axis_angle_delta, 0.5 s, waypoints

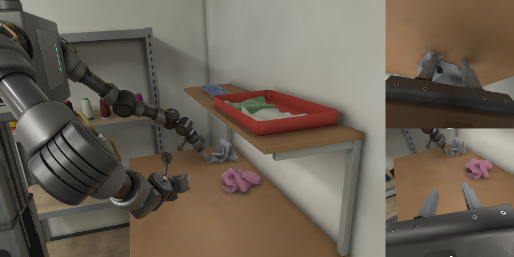R 472 -150 164, 43 83 -34, 90 -40 16, 49. L 695 334 17, 50 0 -87, 1 100 0, 49. Base. Camera 358 -959 592, 20 93 -30, 97 -23 -7

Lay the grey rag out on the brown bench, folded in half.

left position: -4.4 0.1 -0.9; rotation: -0.80 -0.61 -0.01 0.1
